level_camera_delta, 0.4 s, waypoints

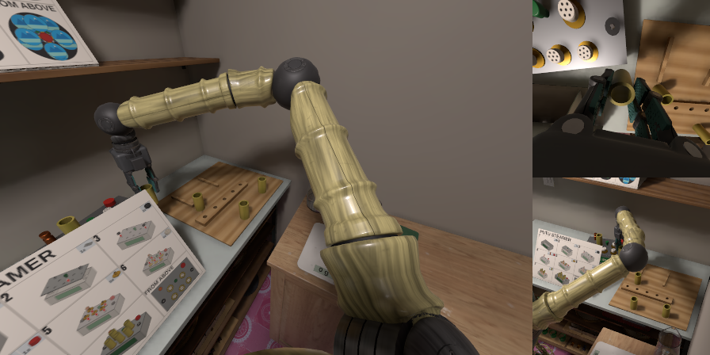R -402 394 514, 0 100 0, 65 0 76, 35. Base. Camera 574, 0 56 83, 100 0 0

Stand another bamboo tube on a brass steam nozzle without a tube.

R410475371500522500465 B500500500
